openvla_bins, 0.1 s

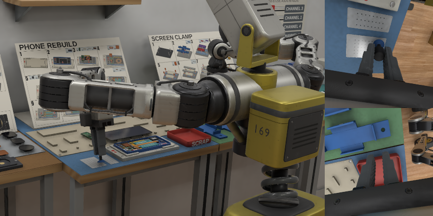R 170 11 1804, -6 96 28, 60 26 -76, 14. L -178 122 1544, 9 99 9, 59 2 -81, 17. Base. Camera 602, 6 -96 -28

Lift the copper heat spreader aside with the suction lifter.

128 128 128 128 128 128 32 128 128 128 128 128 128 0 128 128 128
